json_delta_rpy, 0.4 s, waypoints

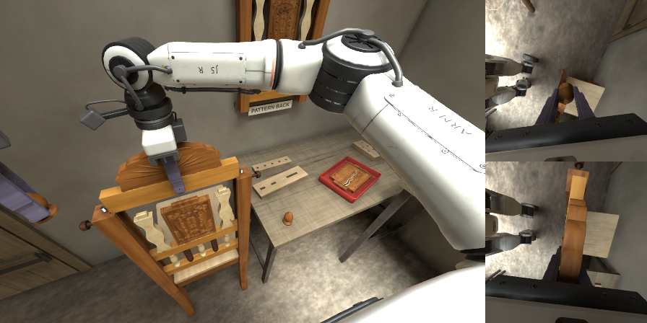R 472 19 372, 0 0 -100, 100 3 0, 23. L 463 270 412, 0 -1 -100, 87 49 -1, 35. Base. Head -20 41. Camera 149 -29 695, 70 -26 -66, -34 -94 0

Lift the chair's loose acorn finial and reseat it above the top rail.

{"right": {"position": {"x": 0.2, "y": -0.2, "z": -6.6}, "rotation": {"roll": 0.1, "pitch": -0.1, "yaw": 0.0}, "grip": 0.11}, "left": {"position": {"x": -0.3, "y": 0.0, "z": 0.4}, "grip": 0.19}}
